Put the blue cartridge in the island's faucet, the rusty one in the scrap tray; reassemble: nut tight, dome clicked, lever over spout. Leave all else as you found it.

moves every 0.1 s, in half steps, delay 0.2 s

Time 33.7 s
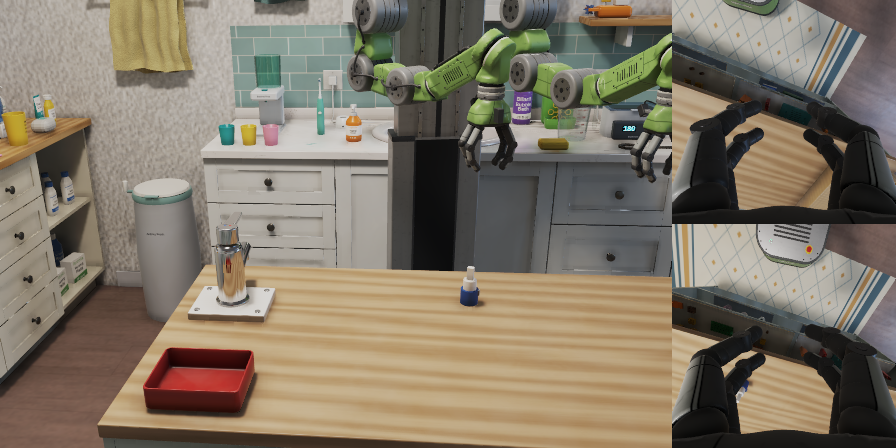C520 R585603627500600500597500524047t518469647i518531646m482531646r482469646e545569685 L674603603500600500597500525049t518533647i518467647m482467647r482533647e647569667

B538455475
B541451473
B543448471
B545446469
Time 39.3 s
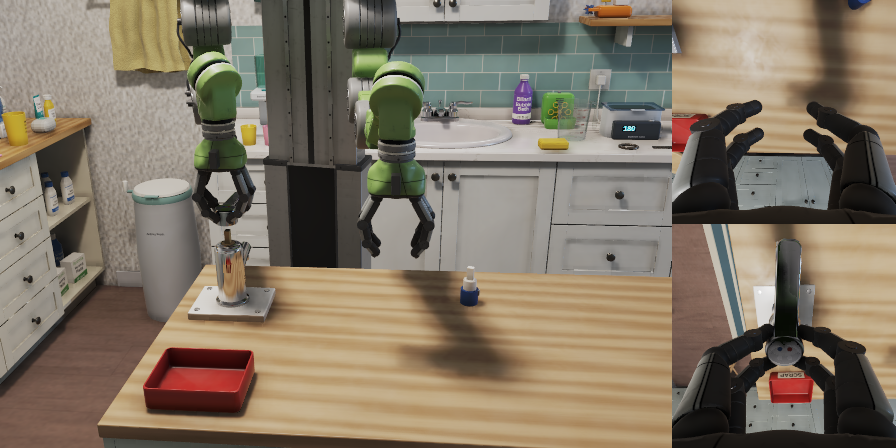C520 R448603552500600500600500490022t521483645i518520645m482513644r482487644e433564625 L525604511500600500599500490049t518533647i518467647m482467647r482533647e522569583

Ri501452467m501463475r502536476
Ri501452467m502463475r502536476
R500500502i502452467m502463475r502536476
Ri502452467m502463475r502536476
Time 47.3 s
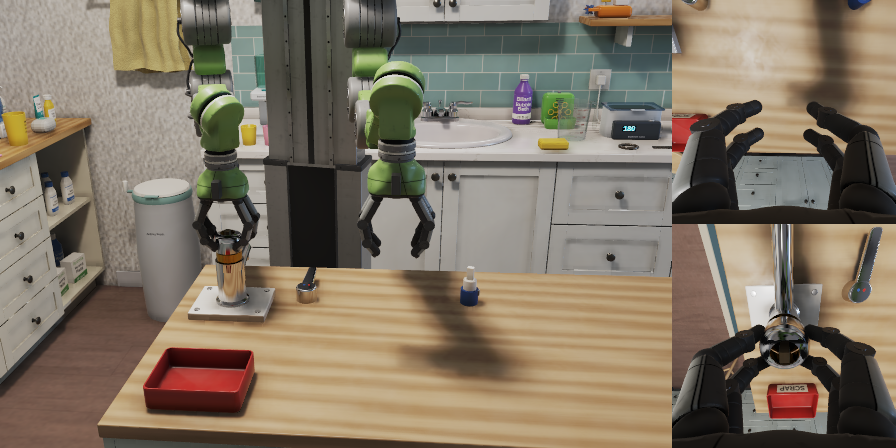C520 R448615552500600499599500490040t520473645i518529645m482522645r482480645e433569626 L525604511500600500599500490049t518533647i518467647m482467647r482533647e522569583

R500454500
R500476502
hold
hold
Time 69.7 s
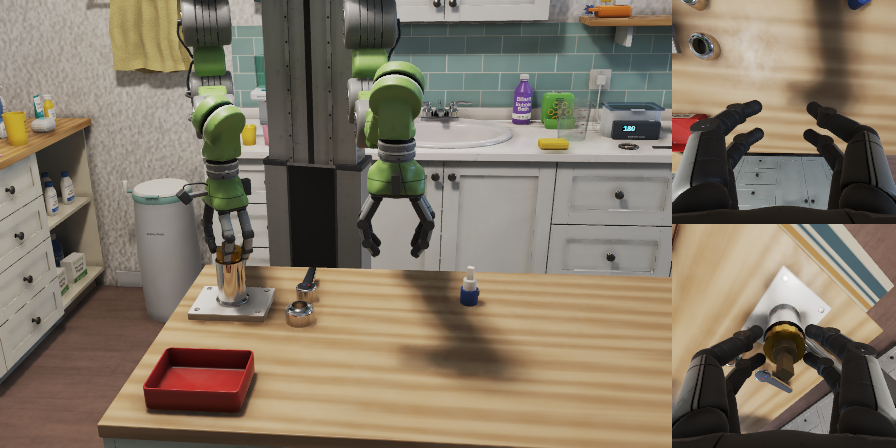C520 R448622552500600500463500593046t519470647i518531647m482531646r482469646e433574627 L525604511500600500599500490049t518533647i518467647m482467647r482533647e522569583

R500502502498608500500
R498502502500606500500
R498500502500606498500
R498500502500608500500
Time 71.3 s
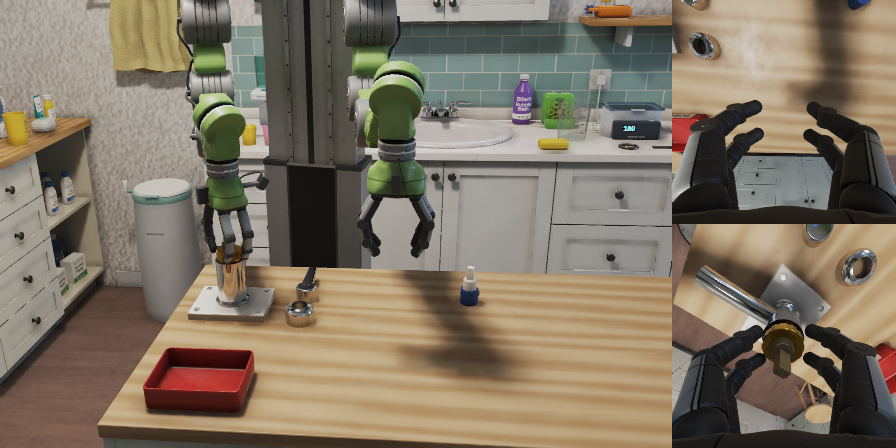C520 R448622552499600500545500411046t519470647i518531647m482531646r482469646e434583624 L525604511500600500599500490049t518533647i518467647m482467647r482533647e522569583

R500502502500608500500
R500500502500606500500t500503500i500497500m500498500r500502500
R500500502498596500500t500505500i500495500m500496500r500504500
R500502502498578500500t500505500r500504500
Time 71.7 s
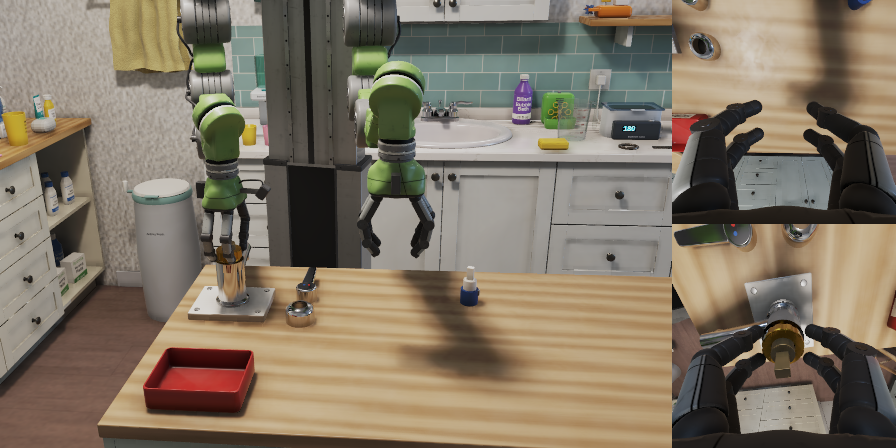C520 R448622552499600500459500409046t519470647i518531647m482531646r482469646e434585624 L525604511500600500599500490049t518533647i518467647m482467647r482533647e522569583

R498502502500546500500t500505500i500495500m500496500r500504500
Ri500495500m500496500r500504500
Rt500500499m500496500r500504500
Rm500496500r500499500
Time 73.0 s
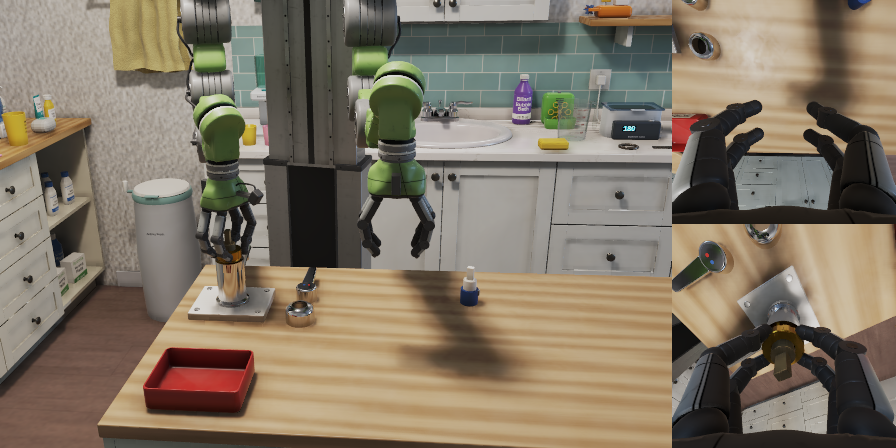C520 R448622552500600500461500408025t520480645i518521645m482522645r482476646e434585624 L525604511500600500599500490049t518533647i518467647m482467647r482533647e522569583

R498500502500392500500t498519492i500473488m500473488r500529488
R498500502500392500500t498517493i501475489m501476490r501526489
R496500501500392500500t498516494i501477490m501477491r501525490
R496500501500392500500i501477491m501478491r501524491
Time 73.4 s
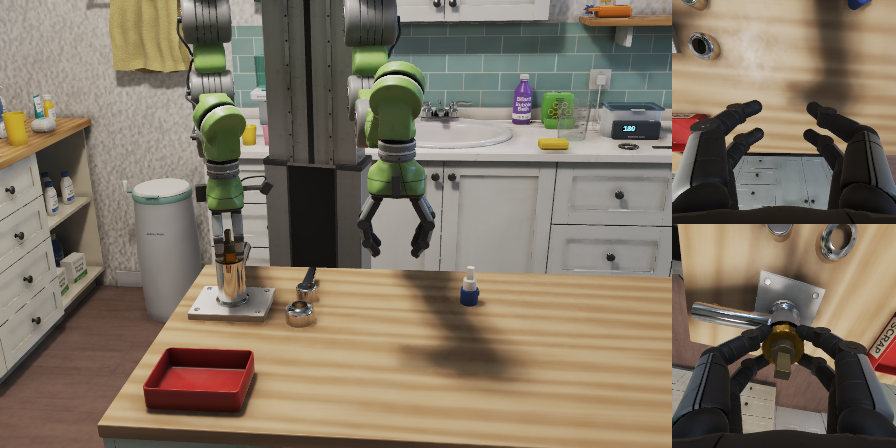C520 R448622552500600500537500407025t520479646i518521645m482522645r482476646e434582625 L525604511500600500599500490049t518533647i518467647m482467647r482533647e522569583

R496500501500392500500i501477491m501477491r501525491
R496500501500392500500i501477491m501477491r501524491
R496500501500392502500
R498500498500392502500t498515495i501477491m501478492r501524491
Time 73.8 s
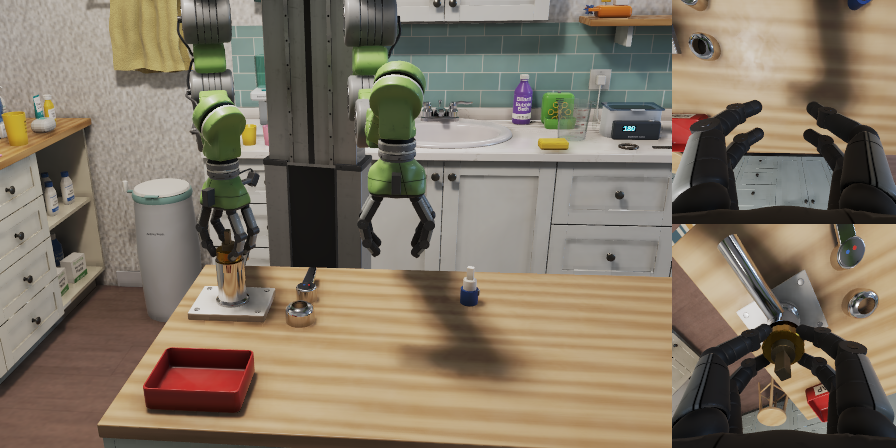C520 R448622553500600500592500461026t520479646i518521646m482523645r482476646e433579626 L525604511500600500599500490049t518533647i518467647m482467647r482533647e522569583

R498500498500392500500i501478491m501478492r501523491
R498498498500392500500i501478491m501479492r501523491
R498500498500392500500t498514495i501479492m501480493r501522492
R498500498500392500500t498512495i501481493m501481493r501519493
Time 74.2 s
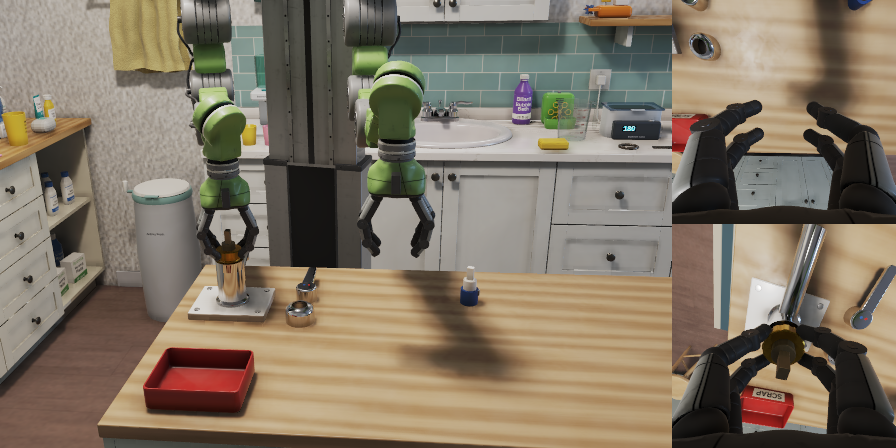C520 R448622553500600500593500538026t520479646i518521646m482523646r482476646e433575626 L525603512500600500599500490049t518533647i518467647m482467647r482533647e522569583

R498500498498392500500t498511496i501482494m501483494r501518494
R500500500498390500500t498510496i502483494m502483494r502517494
R500500500500392500500t498511496i502481493m502481494r502518494
R500500500500392502500t498512496i502480493m502480493r502520493
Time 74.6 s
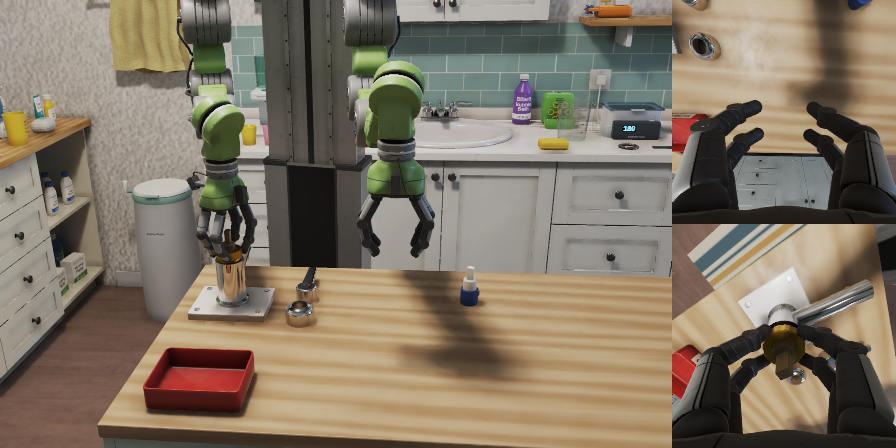C520 R448622553500600500547500588026t520480646i518522646m482524646r482477646e433573627 L525604511500600500599500490049t518533647i518467647m482467647r482533647e521569583

R500500500500392500500t498514495i502477491m502477491r502522492
R500500500500392500500i502477491m502477492r502522492
R500500500500392500500i502478491m502478492r502522492
R500500502498392500500t498513495i502479492m502479492r502521492
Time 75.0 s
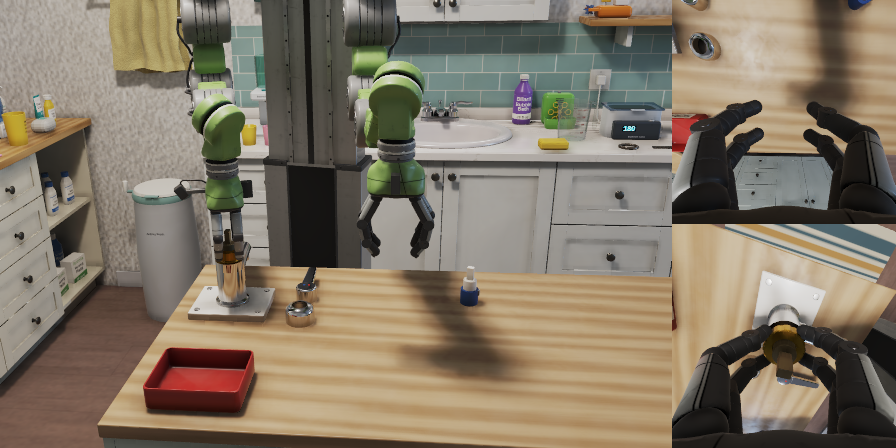C520 R448622552500600500461499592026t519480646i518522646m482524646r482477646e433568627 L525604511500600500599500490049t518533647i518467647m482467647r482533647e522569583

R500500502498392500500t498512496i502480493m502479493r502520493
R500500502500392500500i502480493m502480493r502520493e500492500
R500500502500392500500i502479492m502479493r502521493
R498500502500392500500i502480493m502479493r502520493e500498498
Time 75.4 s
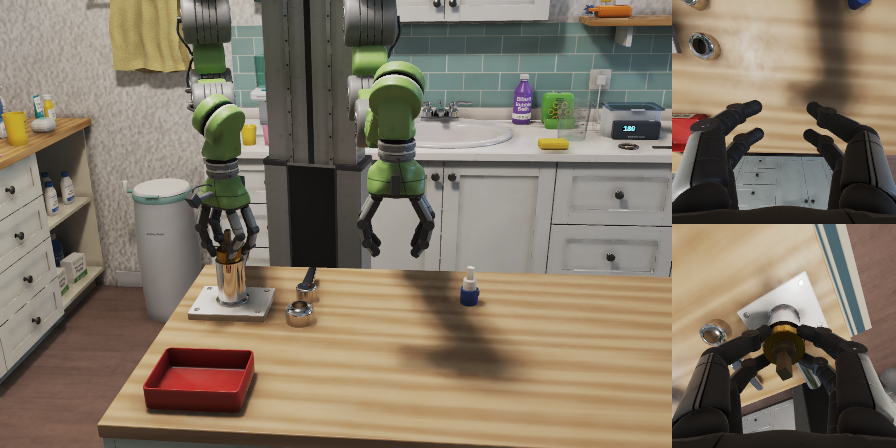C520 R448622552499600500407499538026t519479646i518522646m482524646r482477646e433566628 L525604511500600500599500490049t518533647i518467647m482467647r482533647e522569583

R498500502500390500500i502480493m502480493r502520493
R498500502500394500500i502481493m502481493r502519493
R498500502500406500500t498511496i502482494m502482494r502519494e500494498
R498500502500422500500i502482494m502482494r502518494
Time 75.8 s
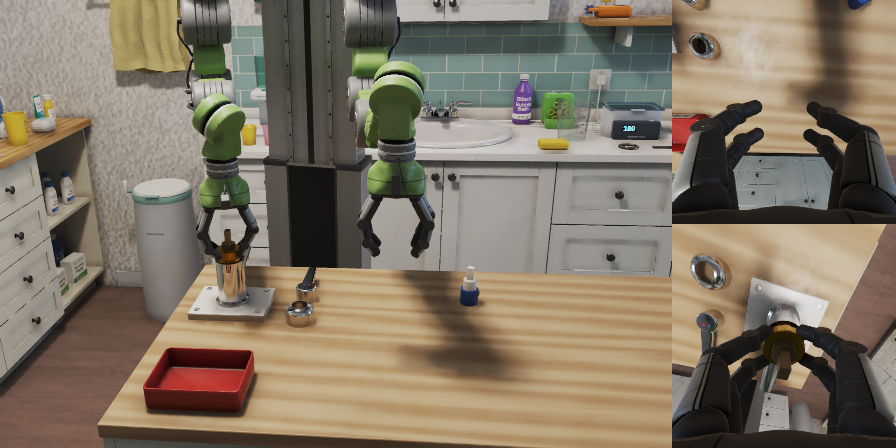C520 R448622552500600500408499460026t519479646i518522646m482524646r482476646e433564628 L525604511500600500599500490049t518533647i518467647m482467647r482533647e522569583

R498494502500454500500i502483494m502482494r502518494
R498488502i502482494m502482494r502518494
R498492502500498500500t499510497i502484495m502484495r502516495
Rt499508498i502487496m502487496r502513496
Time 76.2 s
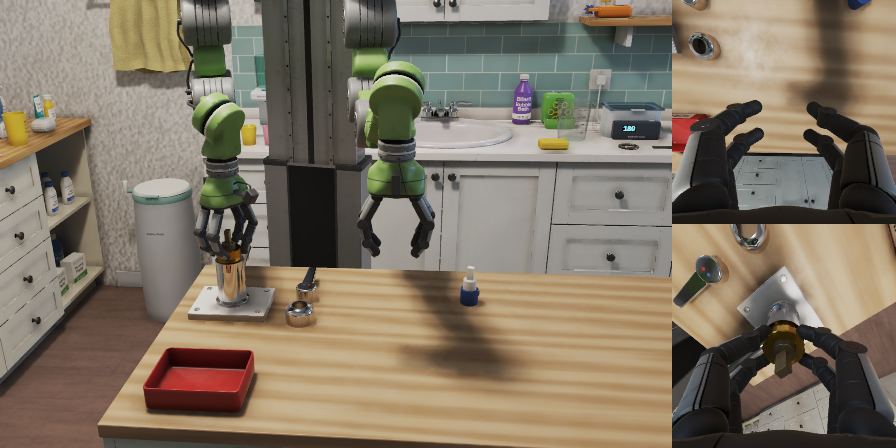C520 R448620552500600500435500424027t519479646i518522646m482524646r482476646e433563628 L525604511500600500599500490049t518533647i518467647m482467647r482533647e522569583

Ri502487496m502486496r502513496
Ri502488496m502487496r502513496
R500500502500502500500t498508497i502488496m502488496r502513496 Lt500497500i500503500m500503500r500497500
R500494502500514500500t498507497i502489496m502488496r502512496 Lt500492500i500508500m500508500r500492500
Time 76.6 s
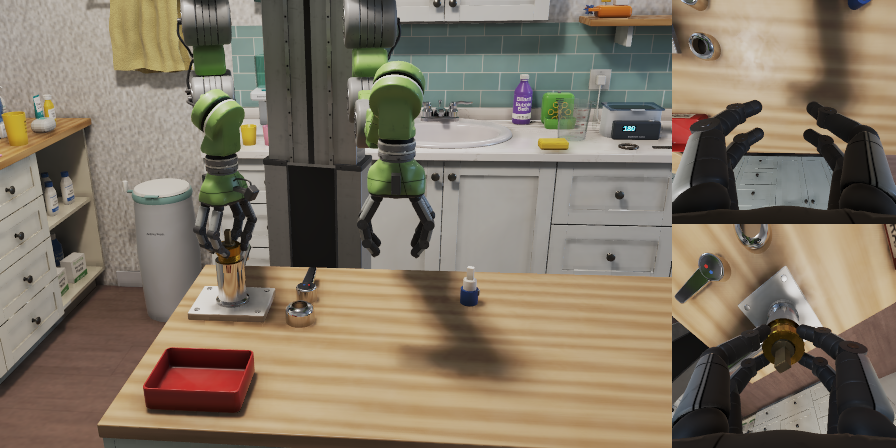C520 R448620552500600500436500424027t519478647i518522646m482524646r482476646e433563628 L525604511500600500599500490049t518533647i518467647m482467647r482533647e522569583

R500490502500530500500i502490497m502489497r502512497 Lt500488500i500512500m500512500r500488500
R500486502500540500500t499508497i502488496m502487496r502514496 Lt500489500i500511500m500511500r500488500
R498486502500542500500t499513496i502482493m502480493r502520493 Lt500487496i500518494m500518494r500482494
R498484502500542500500t499518493i502474489m502473489r502528488 Lt500499500i500501500m500501500r500499500
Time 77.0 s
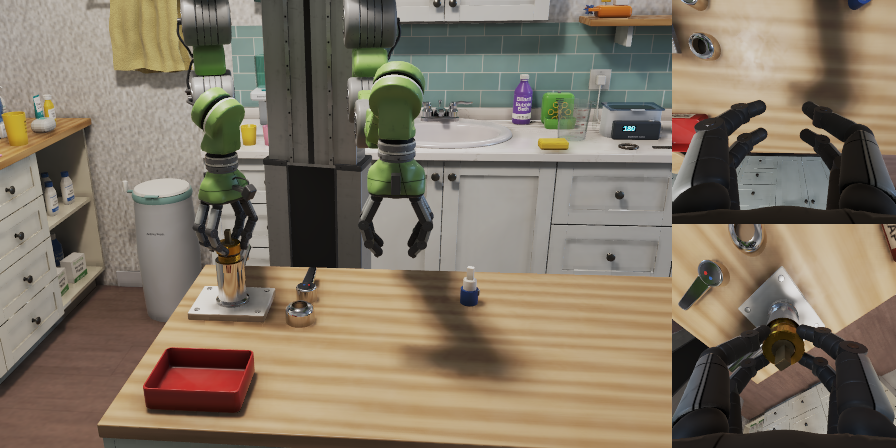C520 R448618552500600500425500434028t519478646i518522646m482524646r482476646e433563628 L525604511500600500599500490031t518523647i518476647m482476647r482524647e522569583

R500484502500542500500t499521492i502471487m502470487r502532486 L495500505t500494499i500508498m500508498r500492498
R500484502500542500500t498522491i502469485m502468485r502533485 L478498513496500501500t500481492i500526488m500526488r500474488
R499486504500542500500t498520492i502471487m502470487r502531487 L456498524492500502500t500495499i500507498m500507498r500493498
R499486504500542500500t498517493i502474489m502473489r502527489 L429496538488500501500t500508503i500490504m500490504r500510504e472518547
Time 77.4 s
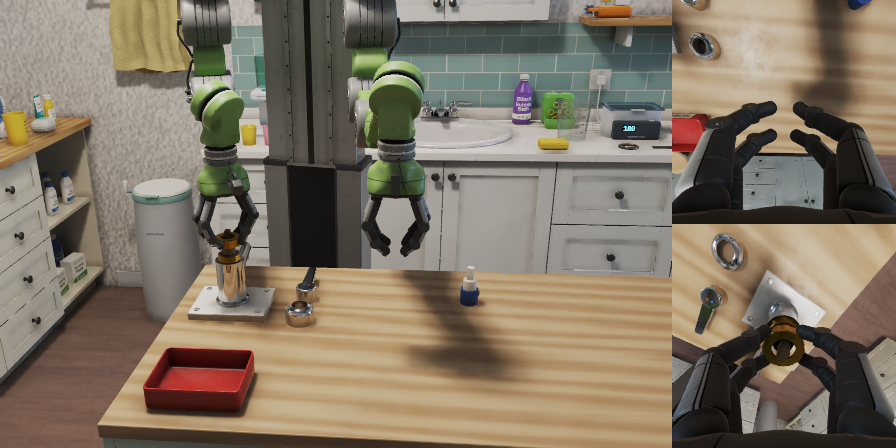C520 R448615552500600500408500460026t520479646i518521645m482523645r482477646e433563627 L524603512500600500599500490013t518515645i518486645m482486645r482514645e521569584

R498486502500538500500t498516494i502476490m502476490r502525490e501504494 L410496549486500501500e466516561
R498476502500524500500t498514494i502478491m502477491r502523491e501508494 L401494553484500502500e468510569
R497468503500510500500t498511496i502482493m502482493r502519493e501508494 L401496553484500502500e472508566
R494456501t498508497i503486495m503485495r503515495 L401494551484500503500e475512561
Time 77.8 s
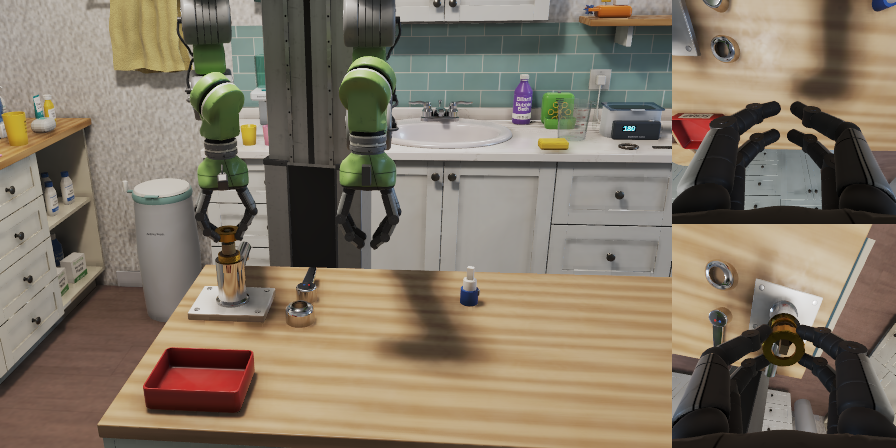C520 R448612552500600500401500487026t520479646i518521646m482523645r482477646e433564626 L508603519500600491599499490017t518517646i518484646m482484646r482516646e515573597

R482460502t498511496i503484494m503483494r503518494 L401496551484500503500e477520552
R452472498t498513496i503481493m503479493r503521493 L401496551484500503500
R423492497t498516494i503477491m503476491r503525490 L401498553484500503500
R401502498i503477491m503476490r503525490 L401496551484500503500
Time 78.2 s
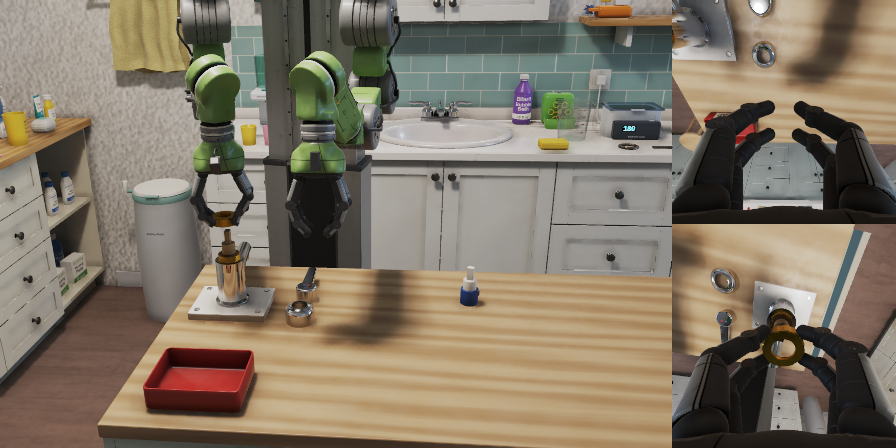C520 R445603552500600500401500489027t519478646i518521646m482523645r482476646e432560626 L487601529499598478599499490020t518518647i518482647m482482647r482518647e509577608

R391504498i503478492m503476491r503524491 L401494551484500503500
R389502498i503479491m503477491r503524491 L401496553484500502500
R391502498t498515495i503479492m503478492r503523492 L405498552484502502500
R395504497i503479492m503478492r503523492 L414500546486502503500
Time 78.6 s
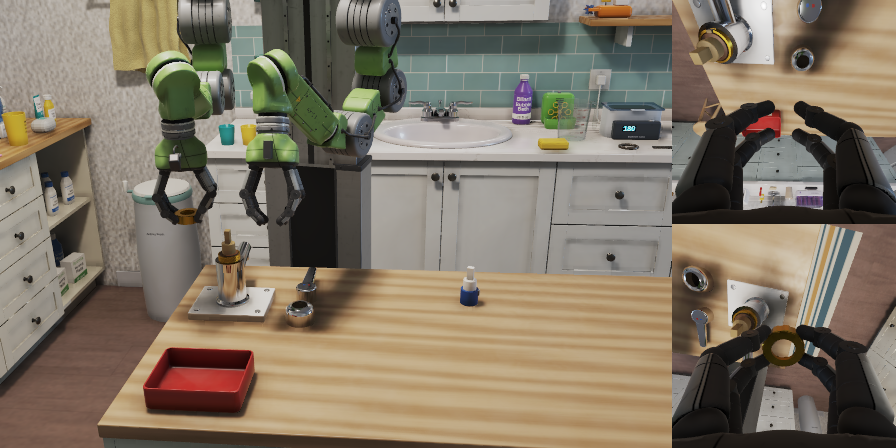C520 R427603551500600500401500489026t519479646i518521646m482523645r482476645e426560626 L469600538497595468600500490021t518518647i518482647m482482647r482518647e506581614

R403504497t498517494i503476490m503475490r503526490 L428506537488500503500
R424502499t498515495i503478492m503477491r503524491 L454516525492500502500
R447502500t498516494i503478491m503476491r503524491 L478526513
R474500502t498513495i503482493m503480493r503520493 L495522505
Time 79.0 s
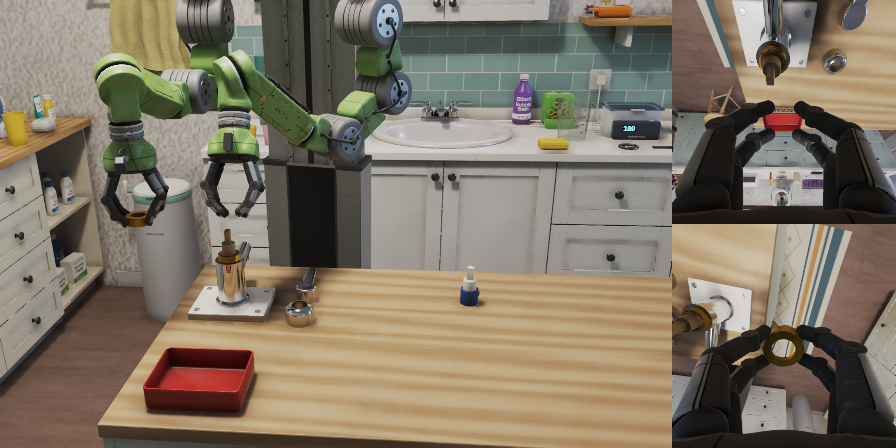C520 R402603550500600500401500489026t519479646i518521645m482523645r482476646e416558623 L449600548496590457600499490021t518518647i518482647m482482647r482518647e500585618

Rt498512496i503482494m503481494r503520494 L501512504
Ri503483494m503481493r503519493
Ri503482494m503481493r503520493 L500502502
Ri503483494m503481493r503520493
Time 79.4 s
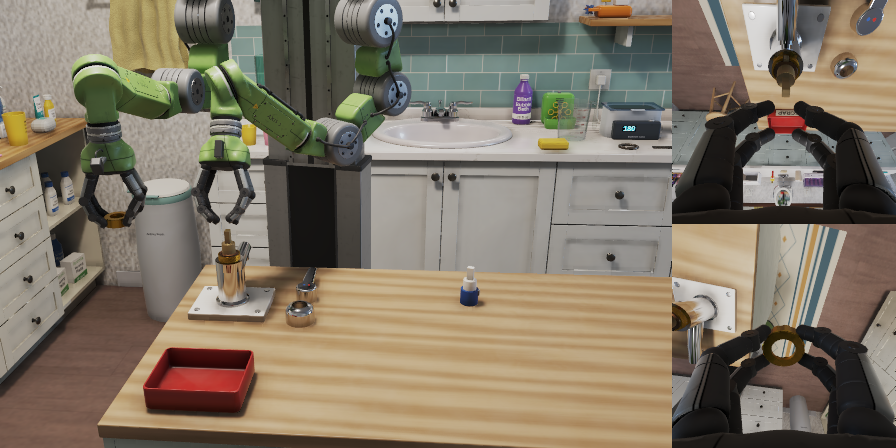C520 R397603550500600500401500489027t519479646i518521646m482523645r482476646e415558623 L447604549496590457599499490021t518518647i518482647m482482647r482518647e500587619

Ri503483494m503481493r503520493
Ri503483494m503482493r503519493
Rt499511496i503483494m503482493r503519493
R502500502i503483494m503482493r503519493 L503500503
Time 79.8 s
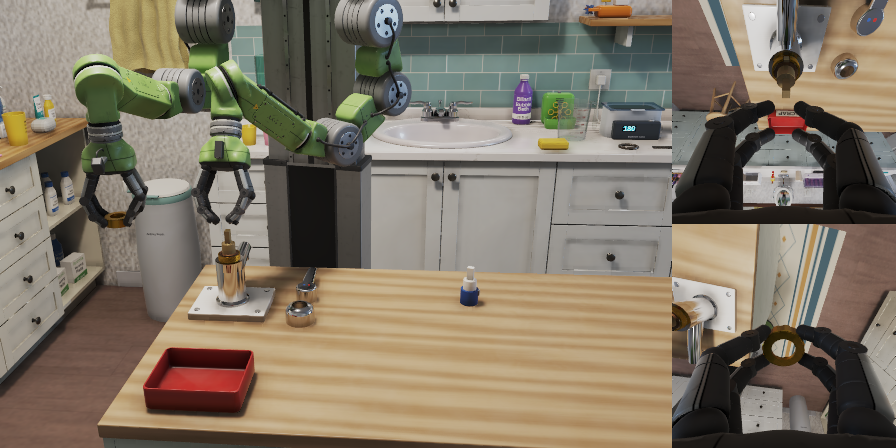C520 R397603550500600500401500489027t519479646i518521646m482523645r482476646e415558623 L447604549496590457599500490021t518518647i518482647m482482647r482518647e500587619

R504500501t498512496i503483494m503481494r503520493 L504498507
Ri503482494m503481494r503521493 L504498507
Ri503482493m503480493r503521492
Ri503482494m503480493r503520493
Ri503482494m503481493r503520493
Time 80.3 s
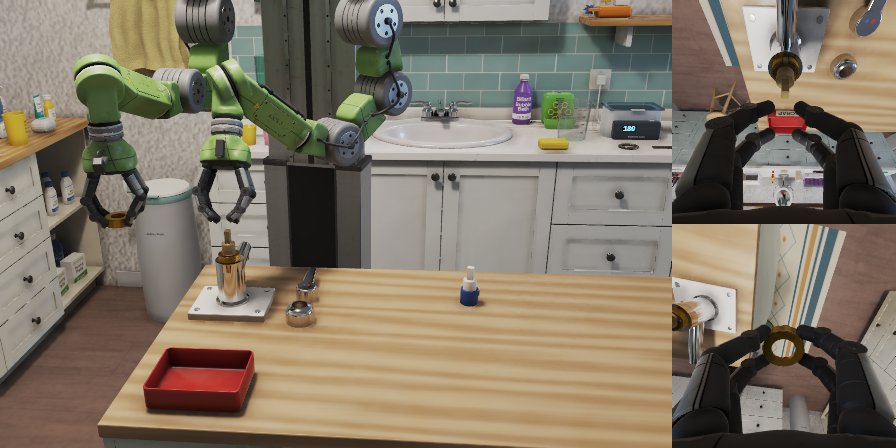C520 R397603550500600500401500489027t519479646i518521646m482523645r482476646e415558623 L447603550496590457599500490021t518518647i518482647m482482647r482518647e500587619

Ri503482494m503481493r503520493
Ri503482494m503481493r503520493 L502508502
Ri503483494m503481493r503519493 L502520500
Ri503483494m503481494r503519494 L502530500498500502500
Ri503483494m503481494r503519494 L500534498t500499500i500501500m500501500r500499500
Ri503483494m503481493r503519493 L502532498t500495500i500505500m500505500r500495500
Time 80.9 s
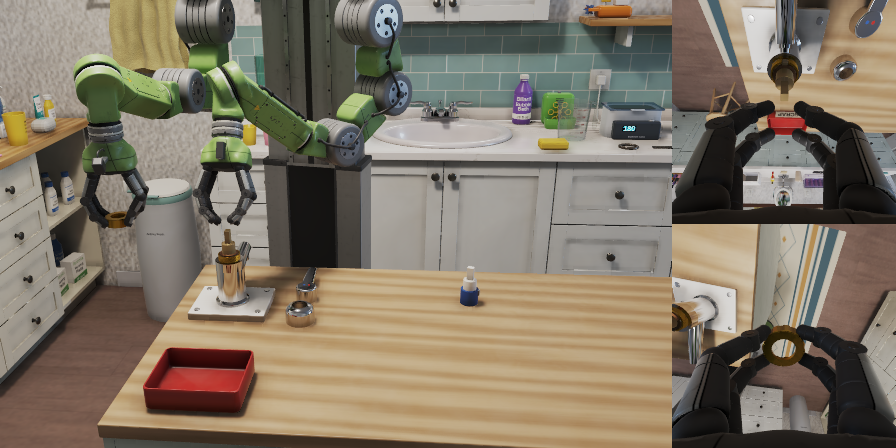C520 R397603550500600500401500489027t519479646i518521646m482524645r482476646e415558623 L448606549496590457599500490021t518518647i518482647m482482647r482518647e501589620

Ri503483494m503481493r503519493 L502530500
Ri503483494m503481493r503519493 L500522502t500495500i500505500m500505500r500495500
Ri503483494m503481494r503519494 L500510502t500495500i500505500m500505500r500495500
Ri503483494m503481493r503519493 Lt500495500i500505500m500505500r500495500
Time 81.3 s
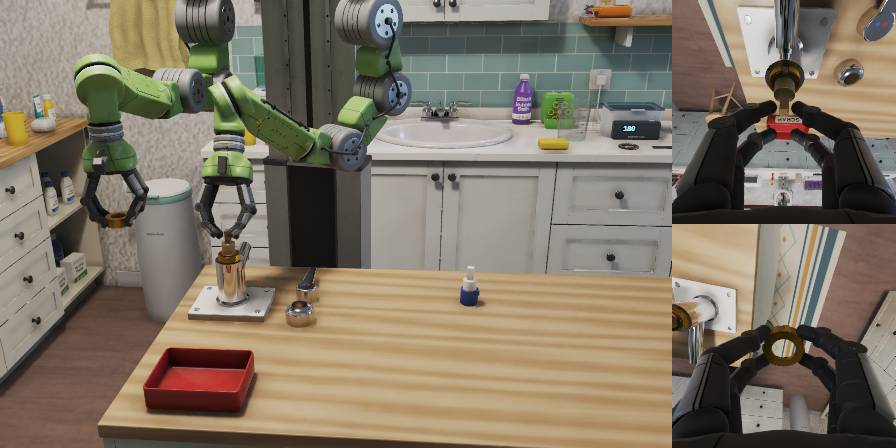C520 R397603550500600500401500489027t519479646i518521646m482524645r482476646e415558623 L448612549495590457599500490014t518514647i518485647m482485647r482515647e502591621

Ri503482494m503481493r503519493 Lt500500499i500505500m500505500r500495500
Ri503483494m503481493r503519493 Lt500500499i500506499m500505500r500495500
Ri503483494m503481493r503519493 Li500507499m500505500r500495500
Ri503482494m503481493r503519493 Li500508499m500504500
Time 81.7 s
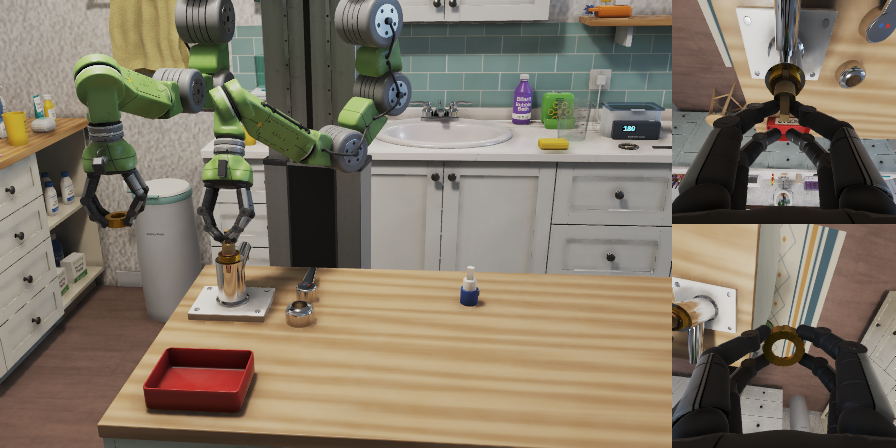C520 R397603550500600500401500489027t519479646i518521646m482524645r482476646e415558623 L447612549495590457599501490009t518512647i518488648m482491647r482509647e503591621

Ri503482494m503481493r503519493 Li500504498m500502499r500498499
Ri503482494m503481493r503519493 Lt500485493i500523488m500521488r500479488
Ri503482493m503481493r503519493 L504498501t500469481i500544467m500541467r500459467
Ri503482493m503481493r503519493 L502484502t500458466i500554443m500552443r500448443
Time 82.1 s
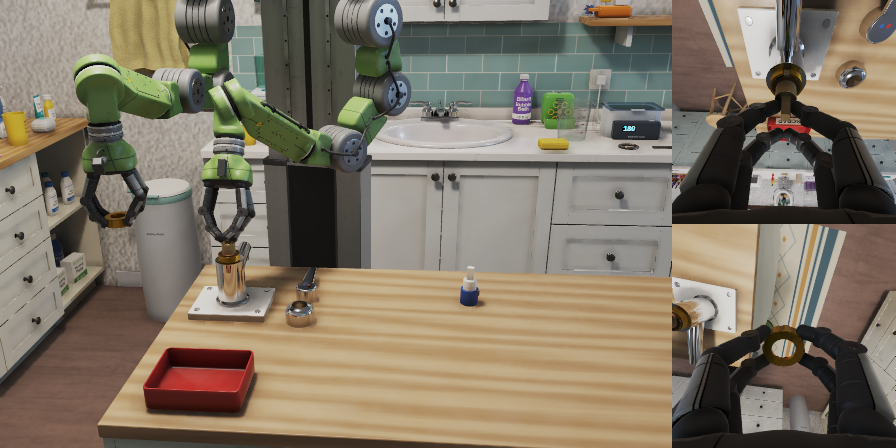C520 R397603550500600500401500489027t519479646i518521646m482524645r482476646e415558623 L447612549495590457599501490007t518513647i518490648m482493647r482506647e503591621

Ri503482494m503481493r503519493 L502472502t500457464i500555439m500552440r500448440
Ri503482494m503481493r503520493 L500464502
Ri503482494m503480493r503520493 L501464504
Ri503482493m503480493r503520493 L501466504t500459466
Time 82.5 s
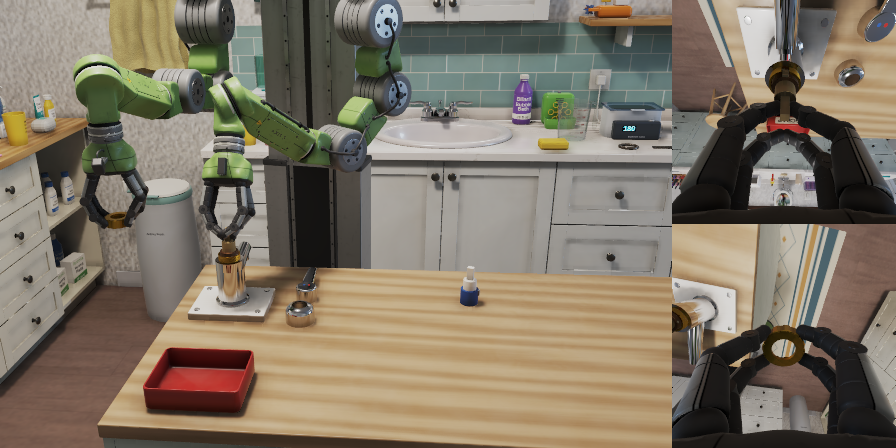C520 R397603550500600500401500489027t519479646i518521646m482524645r482476646e415558623 L448610549495590457599501490002t519510645i518491646m482496645r482504645e502590620

Ri503482493m503481493r503520493 L500462502m500551442
Ri503482494m503481493r503519493 L500458502
Ri503482494m503481493r503519493 L503466505
Ri503482494m503481493r503520493 L503488503
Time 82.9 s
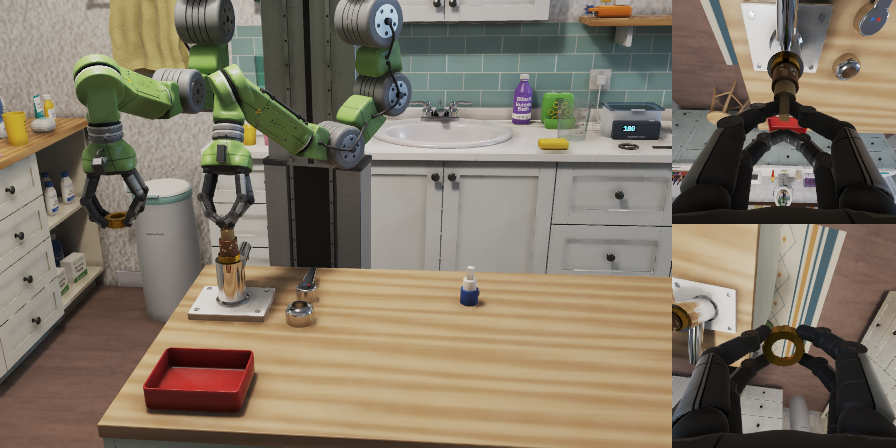C520 R397603550500600500401500489027t519479646i518521646m482524645r482476646e415558623 L447602548494589456599501490002t519509644i518491646m482496645r482504645e500587619

Ri503482493m503481493r503520493 L500506502
Ri503482493m503481493r503520493
Ri503482494m503481493r503519493
Ri503482494m503481493r503520493 L501500487t499464473i500552449m500549451r500451451
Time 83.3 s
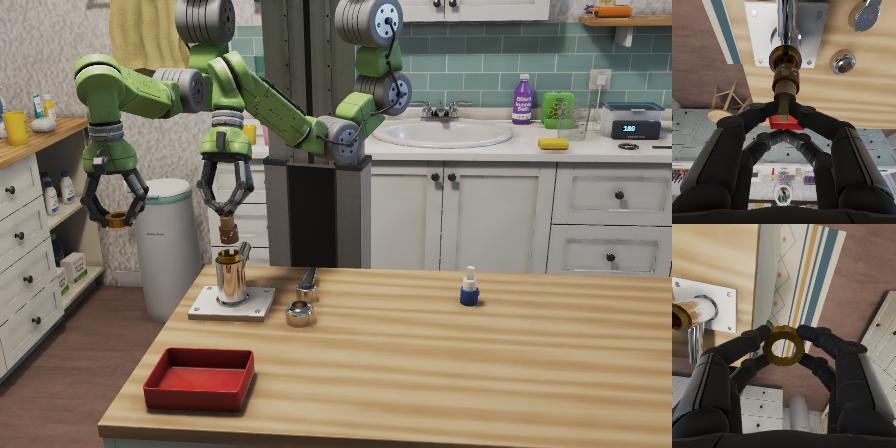C520 R397603550500600500401500489027t519479646i518521646m482524645r482476646e415558623 L448600549495590456599501490002t519509644i518491646m482496645r482504645e500586618

Ri503482494m503481493r503520493 L501500467t499468478i500549457m500545459r500454458
Ri503482493m503481493r503520493 L499500439t499470481i501547462m500543464r500457463
Ri503482493m503481493r503520493 L497500415t500472483i501545465m500541467r500459467
Ri503482494m503481493r503519493 L497506402t500473484i501543467m500539469r500460469
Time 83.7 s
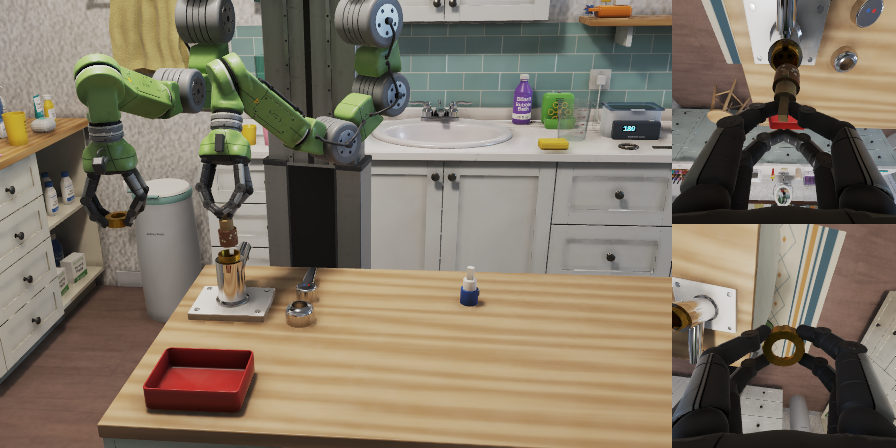C520 R397603550500600500401500489027t519479646i518521646m482524645r482476646e415558623 L447600544495590457599500490002t519509644i518491647m482496645r482504645e497585614

Ri503482494m503481493r503520493 L498512400t500474485i501541469m500538471r500462471
Ri503482494m503481493r503520493 L498516400i501540470m500537472r500462472
Ri503482493m503481493r503520493 L498518400t500475485i501540471m500537473r500463472
Ri503482493m503481493r503520493 L498520398498500500500t500475486i501539472m500536474r500464473
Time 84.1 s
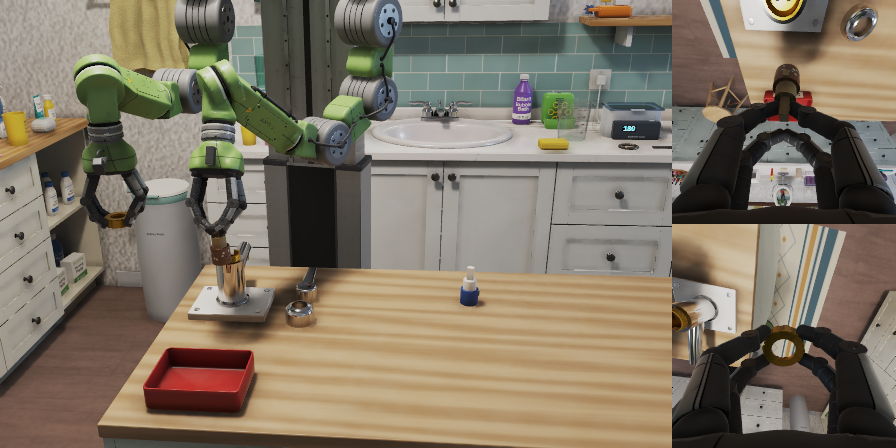C520 R397603550500600500401500489027t519479646i518521646m482524645r482476646e415558623 L447601526496590457599500490003t519510645i518491647m482496645r482504645e493583604

Ri503482493m503481493r503519493 L498520398r500464474
Ri503482494m503481493r503520493 L498520398i501539473
Ri503482494m503481493r503520493 L496520400i501538473m500535474
Ri503482494m503480493r503520493 L497530415i501538473
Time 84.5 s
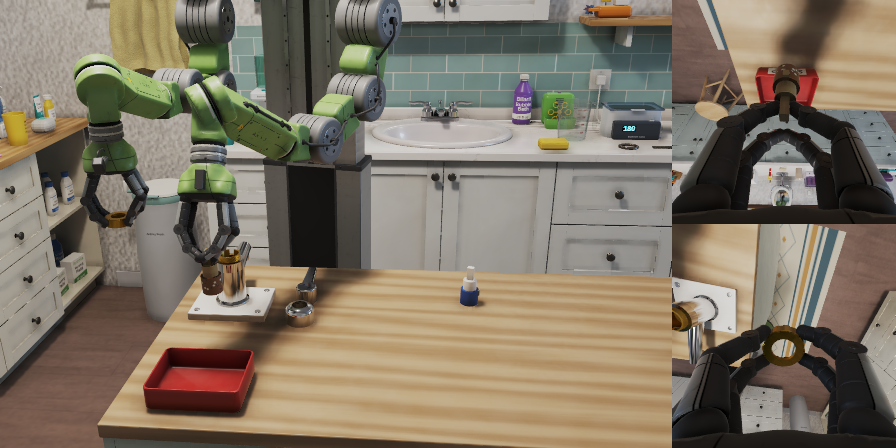C520 R397603550500600500401500489027t519479646i518521646m482523645r482476646e415558623 L446606501496590457599500490003t519510645i518491647m482495645r482505645e488575587

Ri503482493m503480493r503520493 L499546433
Ri503482493m503481493r503520493 L499554459
Ri503482494m503481493r503520493 L500546482
Ri503482494m503481493r503520493 L502532498
